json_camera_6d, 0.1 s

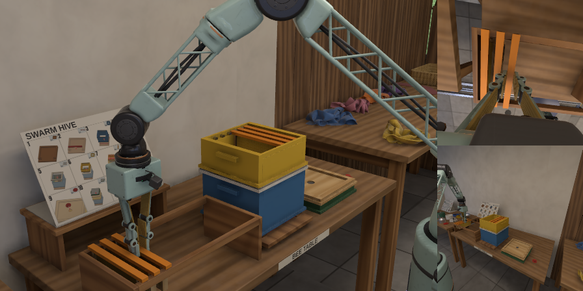R -213 267 1349, 1 94 34, 68 -25 69, 19. Base. Camera 874, -1 -94 -34
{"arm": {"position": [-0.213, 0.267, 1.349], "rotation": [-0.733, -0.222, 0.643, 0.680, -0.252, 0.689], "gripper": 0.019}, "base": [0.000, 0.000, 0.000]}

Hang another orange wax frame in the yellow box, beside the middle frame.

{"arm": {"position": [-0.213, 0.263, 1.347], "rotation": [-0.733, -0.222, 0.643, 0.680, -0.253, 0.688], "gripper": 0.000}, "base": [0.000, 0.000, 0.000]}
